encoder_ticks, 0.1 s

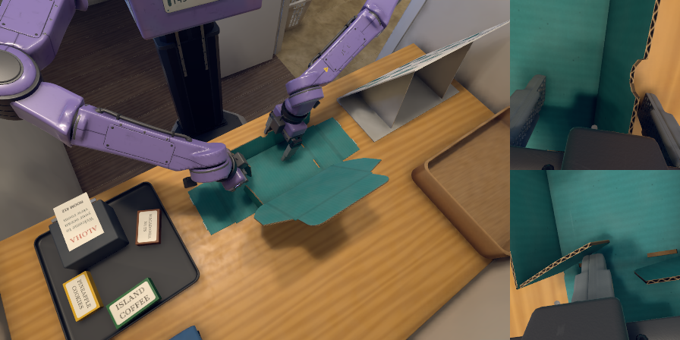R joints 87 37 69 93 -53 -62 -32, 483 -72 41, -12 41 -90, 99 8 -9, 0. L joints 81 40 72 109 -82 -69 1, 431 78 16, 2 -20 -98, -100 -1 -2, 94. Torso joints 767. Base. Camera 748 -216 713, -35 25 -90, 46 89 7
3039,2473,2833,3108,1442,1346,1685,0,2974,2501,2872,3286,1111,1258,2055,94,767,0,0,2048

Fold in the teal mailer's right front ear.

3117,2550,2768,3161,1407,1355,1893,0,2965,2493,2873,3262,1141,1256,2029,94,764,0,0,2048
